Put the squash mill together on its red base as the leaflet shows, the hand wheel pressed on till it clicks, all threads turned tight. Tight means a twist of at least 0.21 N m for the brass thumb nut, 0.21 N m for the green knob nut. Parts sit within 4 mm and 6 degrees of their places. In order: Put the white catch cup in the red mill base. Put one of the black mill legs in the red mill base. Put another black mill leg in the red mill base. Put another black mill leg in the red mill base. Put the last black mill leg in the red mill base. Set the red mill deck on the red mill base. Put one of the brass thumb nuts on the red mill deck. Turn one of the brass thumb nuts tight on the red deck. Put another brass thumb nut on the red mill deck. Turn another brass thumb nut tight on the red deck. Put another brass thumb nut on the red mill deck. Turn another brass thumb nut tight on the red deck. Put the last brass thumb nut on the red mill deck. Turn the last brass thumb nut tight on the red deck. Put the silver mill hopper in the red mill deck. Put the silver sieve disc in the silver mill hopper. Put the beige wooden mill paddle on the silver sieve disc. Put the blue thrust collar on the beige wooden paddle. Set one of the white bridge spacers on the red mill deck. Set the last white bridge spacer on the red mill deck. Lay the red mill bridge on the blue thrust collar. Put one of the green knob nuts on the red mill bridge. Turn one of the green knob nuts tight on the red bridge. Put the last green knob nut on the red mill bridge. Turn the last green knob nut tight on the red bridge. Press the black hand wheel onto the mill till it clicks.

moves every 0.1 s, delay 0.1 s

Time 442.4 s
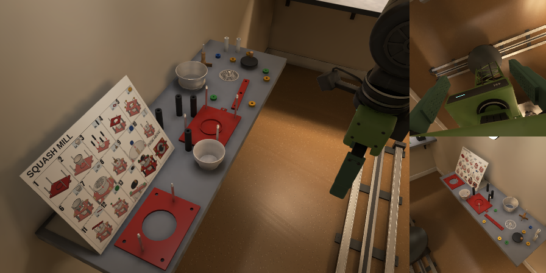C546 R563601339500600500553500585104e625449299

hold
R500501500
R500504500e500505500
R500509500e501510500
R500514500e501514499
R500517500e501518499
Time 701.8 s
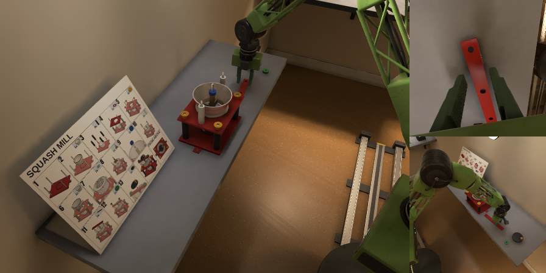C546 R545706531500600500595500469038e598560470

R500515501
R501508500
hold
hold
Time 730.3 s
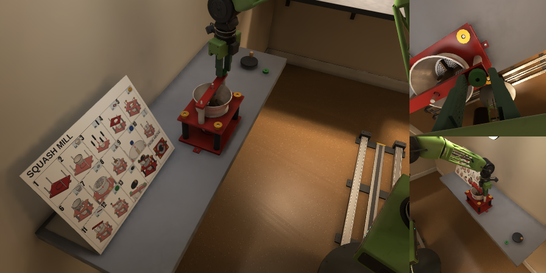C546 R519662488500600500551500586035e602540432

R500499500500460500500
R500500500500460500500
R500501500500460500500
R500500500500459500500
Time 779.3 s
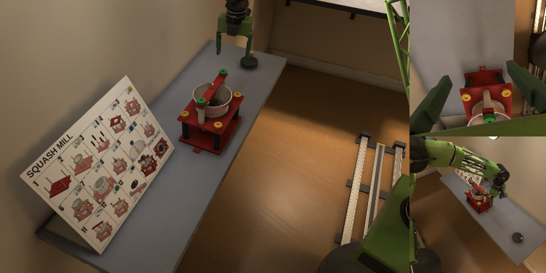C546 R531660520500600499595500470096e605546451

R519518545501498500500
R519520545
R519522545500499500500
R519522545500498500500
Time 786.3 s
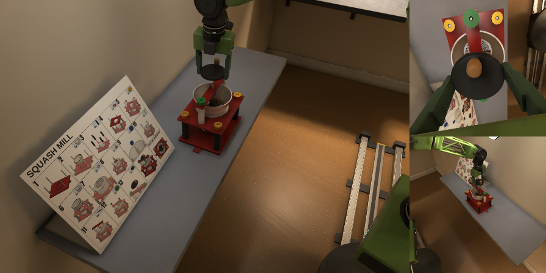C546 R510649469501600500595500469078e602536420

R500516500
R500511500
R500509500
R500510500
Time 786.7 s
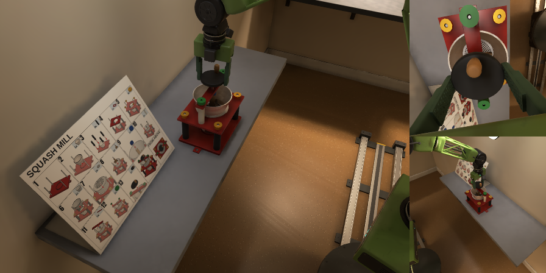C546 R510655469500600500595500468078e600537421

R500509500
R500508500
hold
hold
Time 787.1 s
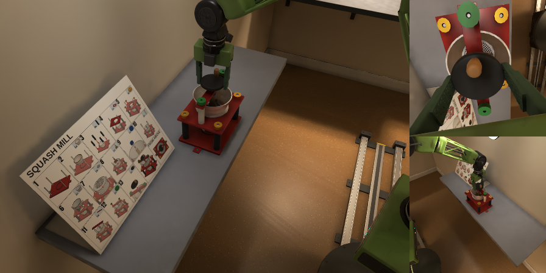C546 R510658469500600500595500468078e599538422

hold
R500505500
R500508500
R500510500
R499513500
R499516500
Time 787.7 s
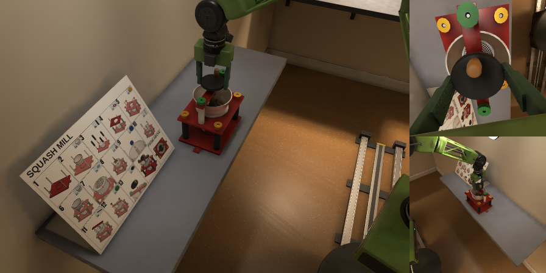C546 R510658469500600500595501468078e599538422

R500517500
R500518500
hold
hold
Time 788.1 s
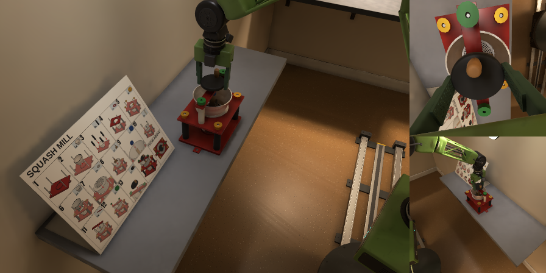C546 R510658469500600500595500468078e599538422

R500512500
R500507500
R500502500
R500498500
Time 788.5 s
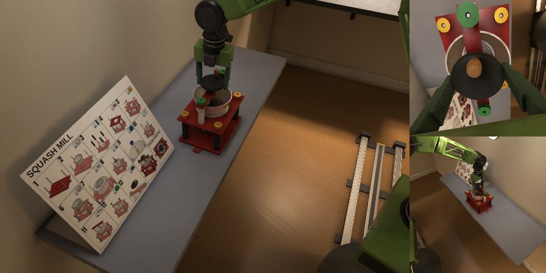C546 R510658469500600500595500468078e599538422

R500497500
R500497500
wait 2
R500499500
R500500500500500500518
hold
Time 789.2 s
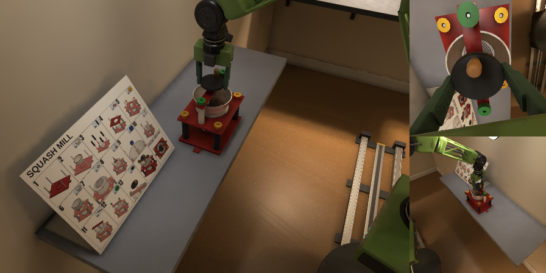C546 R510658469500600500595500468078e599538422

hold
hold
R500500500
R500493500
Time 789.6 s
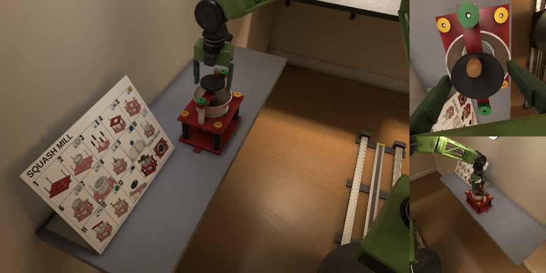C546 R510658469500600500595500468096e599538422

R501483499
R506473497
R512467494
R523468488
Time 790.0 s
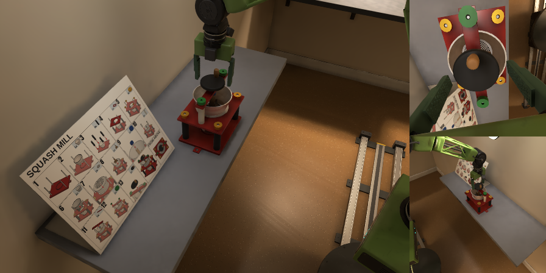C546 R512649468500600500595500468096e605534419

R532473483
R537477480
R539482480
R541488479
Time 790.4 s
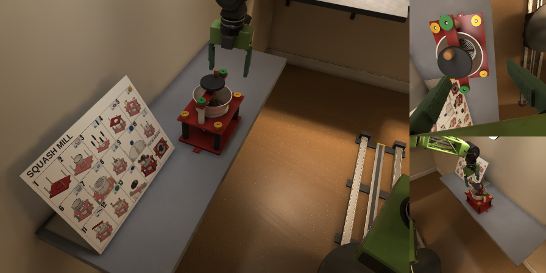C546 R526638460500600500595500468096e621526410

R541492479
R539499480
R534506482
R522510488
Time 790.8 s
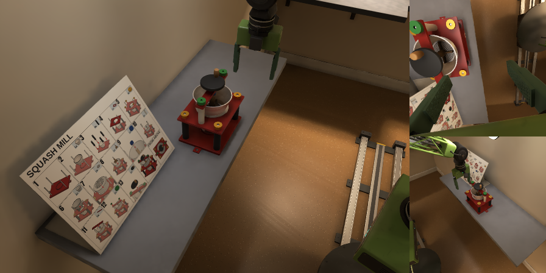C546 R543636452499600500595501468096e636521403

R511511494
R503508499
hold
hold
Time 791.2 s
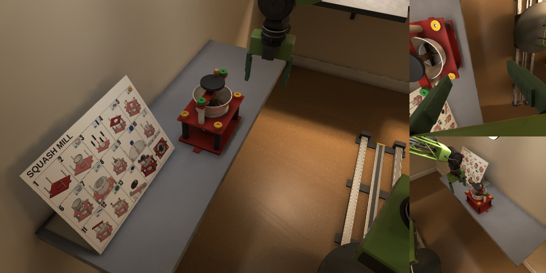C546 R548639449500600500595500468096e637520402

hold
hold
hold
hold
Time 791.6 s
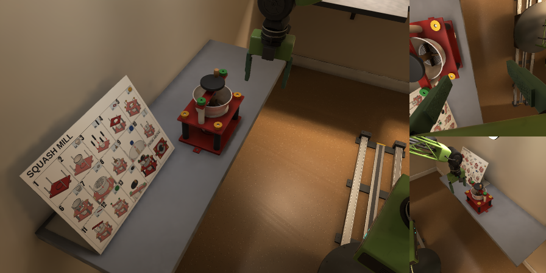C546 R548639449500600500595500468096e637520402

hold
hold
hold
hold
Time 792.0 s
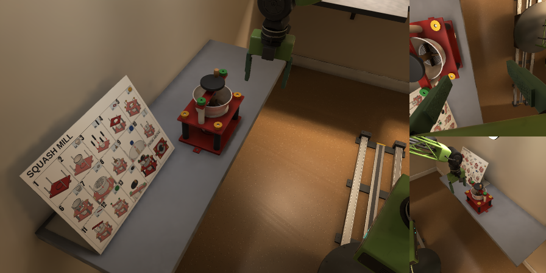C546 R548639449500600500595500468096e637520402

done
